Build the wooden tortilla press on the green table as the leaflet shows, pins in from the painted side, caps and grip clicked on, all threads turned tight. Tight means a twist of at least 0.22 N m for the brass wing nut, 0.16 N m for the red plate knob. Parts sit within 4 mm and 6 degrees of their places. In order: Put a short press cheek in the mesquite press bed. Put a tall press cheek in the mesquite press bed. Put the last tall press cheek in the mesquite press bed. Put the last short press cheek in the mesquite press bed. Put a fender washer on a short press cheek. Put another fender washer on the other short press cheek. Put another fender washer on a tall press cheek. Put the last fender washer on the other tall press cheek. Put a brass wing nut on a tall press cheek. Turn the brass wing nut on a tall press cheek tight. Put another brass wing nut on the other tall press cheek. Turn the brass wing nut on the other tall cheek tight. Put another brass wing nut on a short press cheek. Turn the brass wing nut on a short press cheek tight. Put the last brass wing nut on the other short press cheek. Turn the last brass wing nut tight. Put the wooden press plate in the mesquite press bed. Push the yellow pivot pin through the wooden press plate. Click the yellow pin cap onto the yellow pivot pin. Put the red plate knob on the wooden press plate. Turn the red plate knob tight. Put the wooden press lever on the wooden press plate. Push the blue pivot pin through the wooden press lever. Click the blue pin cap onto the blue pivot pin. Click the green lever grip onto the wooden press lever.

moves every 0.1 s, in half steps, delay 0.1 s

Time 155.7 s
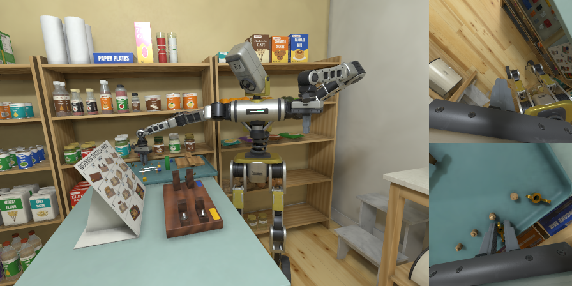C511 R375611620500600500403500526015e444537623 L594544482500600500422500563000e657483516

R517416480500492500500
R528416461500484500500e526462537
R541436438500476500500e526472535
R552462421501472498500e522482526
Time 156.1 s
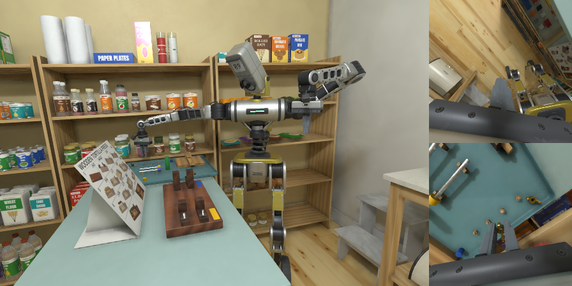C511 R379594614499600500402499519015e448529630 L594544482500600500422500563000e657483516

R561484411500468497500e514488517
R561494408498466499500e508492509
R563500409498466499500e503496505
R563500409498466499500e497500495
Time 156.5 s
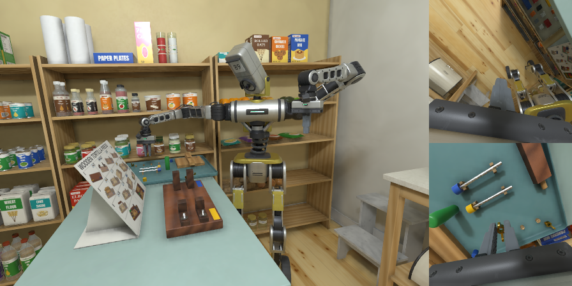C511 R391591596500600500400500495015e452526634 L594544482500600500422500563000e657483517

R562500406498466499500e489502488
R562500406500464500500e484496484
R563502409500466500500e479500475
R561500408498466499500e476500472
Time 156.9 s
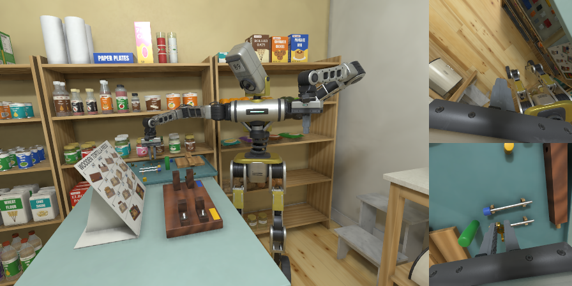C511 R404591576499600501405500469015e450525632 L594544482500600500422500563000e657483516

R561500408498466499500e471500463
R561502411500466500500e467502455
R560500409500466500500e465502448
R560500409498466499500e465500442
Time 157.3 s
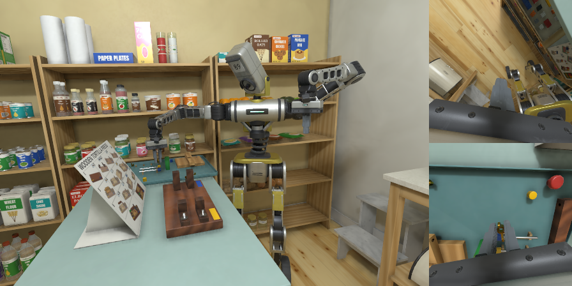C511 R417591557499600500415500447015e444525625 L594544482500600500422500563000e657483516

R563500409498466499500e464498434
R563500409500466500500e466500425
R560500409500466500500
R560500409500466500500
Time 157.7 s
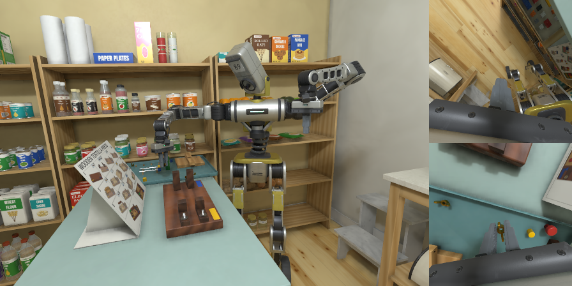C511 R430591537500600500431500427015e436525610 L594544482500600500422500563000e657483516

R561500411500466500500
R560500409498466499500
R560500409498466499500
R558502415500468500500
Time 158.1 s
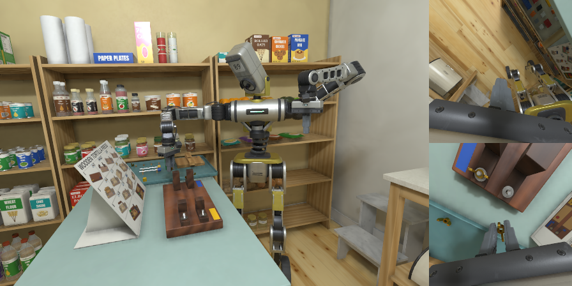C511 R443591518500600500452500412015e431525591 L594544482500600500422500563000e657483516

R541512441500478500500
R521522468498488499500
R507518488
hold
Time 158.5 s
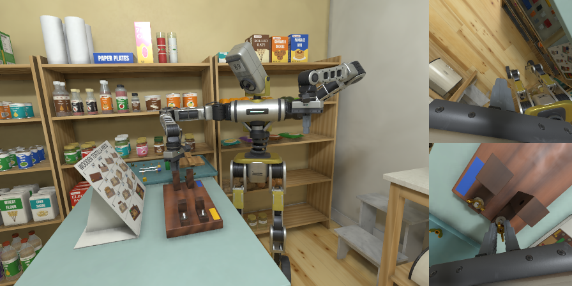C511 R451594507500600500465500406015e431526575 L594544482500600500422500563000e657483516

R500502500500500500500
hold
hold
R499502502500498500500
R497504503500496500500
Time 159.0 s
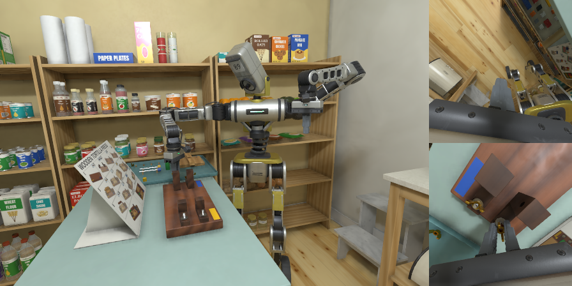C511 R451595506500600500465500406015e431526575 L594544482500600500422500563000e657483516

R497508503500496500500
R499510502
R500510500
R500512500
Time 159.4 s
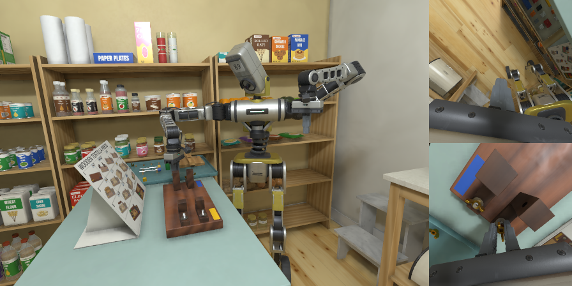C511 R451596507500600500467500405015e431527575 L594544482500600500422500563000e657483516

R500512500
R500510500
R500508500
R499508502
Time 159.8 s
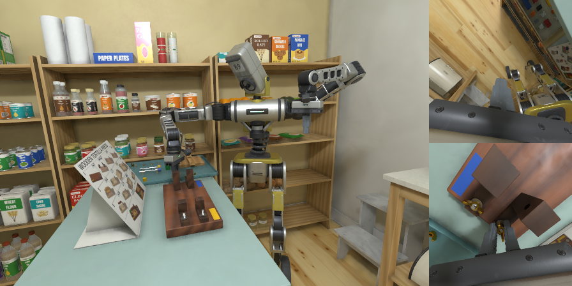C511 R451598507500600500467500405015e431527574 L594544482500600500422500563000e657483516

R499506502
R500500500
hold
R499500502
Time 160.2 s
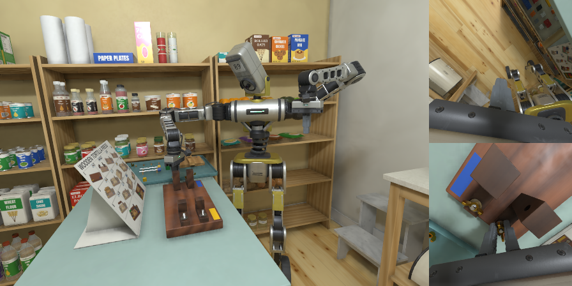C511 R451599507500600500467500405015e431527574 L594544482500600500422500563000e657483516

hold
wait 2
R499500502500500500531
hold
hold
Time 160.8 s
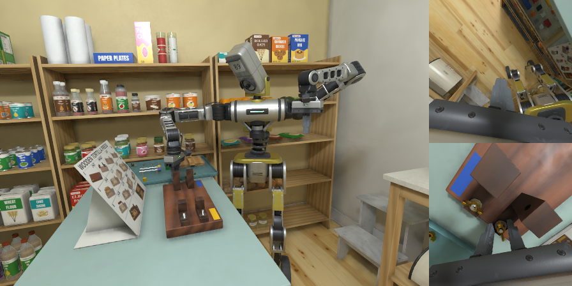C511 R450599507500600500467500406042e431527574 L594544482500600500422500563000e657483516

hold
R500498503
R496494515502502501500
R491490526502504501500
R483492527
